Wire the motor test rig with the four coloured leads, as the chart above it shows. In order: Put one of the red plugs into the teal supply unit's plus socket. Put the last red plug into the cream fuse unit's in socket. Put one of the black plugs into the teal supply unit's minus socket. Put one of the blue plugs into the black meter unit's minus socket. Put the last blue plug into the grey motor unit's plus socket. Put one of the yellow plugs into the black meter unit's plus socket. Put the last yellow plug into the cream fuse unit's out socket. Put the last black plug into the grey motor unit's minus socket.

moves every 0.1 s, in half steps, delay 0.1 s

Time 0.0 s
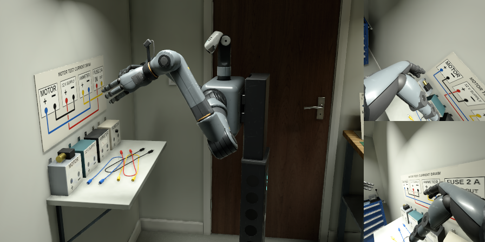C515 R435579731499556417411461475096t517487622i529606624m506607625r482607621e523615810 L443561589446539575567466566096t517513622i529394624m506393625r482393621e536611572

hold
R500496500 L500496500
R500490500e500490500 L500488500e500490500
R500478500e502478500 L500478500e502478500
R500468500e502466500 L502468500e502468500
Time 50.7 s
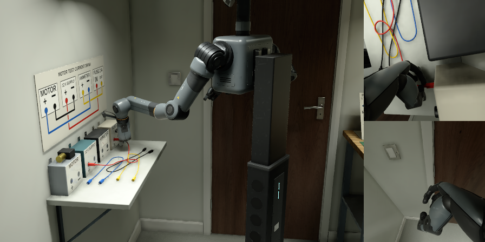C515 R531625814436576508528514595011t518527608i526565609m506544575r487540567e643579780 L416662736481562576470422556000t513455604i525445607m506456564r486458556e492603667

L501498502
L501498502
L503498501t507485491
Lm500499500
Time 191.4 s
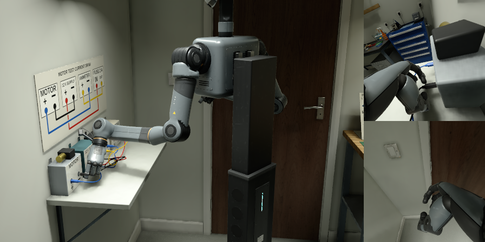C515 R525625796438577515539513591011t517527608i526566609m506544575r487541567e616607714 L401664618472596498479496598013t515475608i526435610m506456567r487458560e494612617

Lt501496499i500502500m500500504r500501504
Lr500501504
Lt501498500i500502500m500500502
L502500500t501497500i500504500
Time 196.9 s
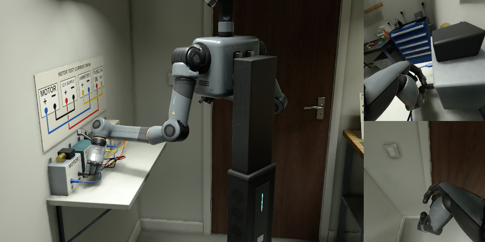C515 R525625796438577516539513591011t517527608i526566609m506544575r487541567e616607714 L400664618472596497477496597000t514458605i524448608m506455564r486458556e493612618

L500502502
Lr500499500
L502502502t505491495i499511492m500500502r500500502
Lt503504501i500497498m500501507r500502506
Lt502513502i501487501r500502507
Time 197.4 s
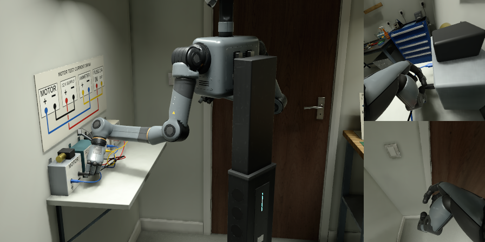C515 R524625796438577515539513591011t517527608i526566609m506544575r487541567e616607714 L400664618472596497477496597000t514459606i524448608m506455565r487458557e493612618

R502500502 L506498503t502514503i501486501m500500506
L520484500t502513502i501487502m500500506r500500505
R502500500 L537472495t501505500i500496500e532500481
L549472494
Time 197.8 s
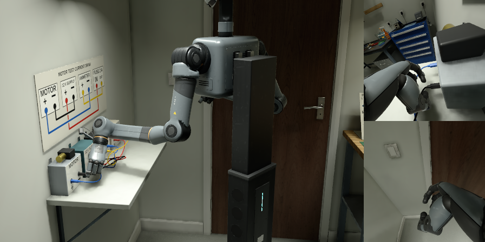C515 R524625796438577515539513591011t517527608i526566609m506544575r487541567e616607714 L403662618472596497477496597013t517474608i526433609m506456573r487459565e495613618

L551476492t500499499r500500501
L533486495t500499500
hold
hold
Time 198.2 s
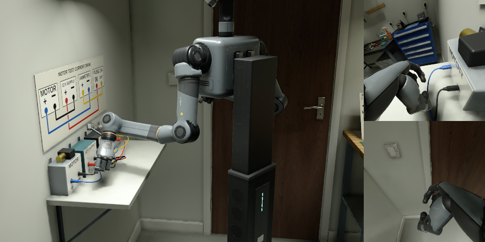C515 R525625796437576515539513591011t517527608i526566609m506544575r487541567e616607714 L412658617472596497477496597012t518473608i526434608m506456575r487459566e503613614

L498502500
hold
hold
hold
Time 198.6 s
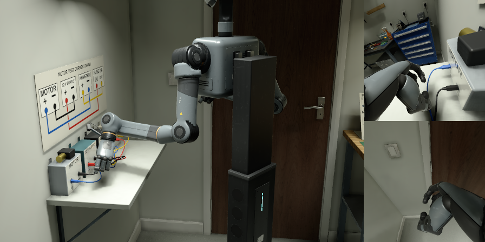C515 R524625796438577515539513591011t517527608i526566609m506544575r487541567e616607714 L411658617472596497477496597011t518473608i526434608m506456575r487459566e503613614

hold
L512482499496506502500t499504500i500497501
L526462498490514501500t500509501i501491501
L545444496484520501500
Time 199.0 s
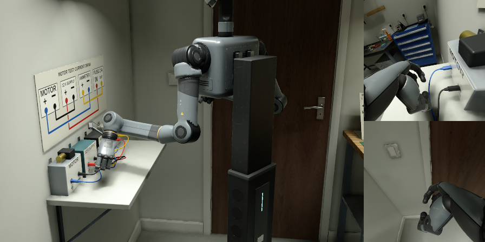C515 R524625796438577515539513591011t517527608i526566609m506544575r487541567e616607714 L413655617472596496480498598014t517475608i526433609m506456575r487459566e504612614

L557436493482524502500t500506500e552480450
L561440491482524502500t500502499e557474447
L559450493484522503500e554472453
L549464494488516503500e545476462
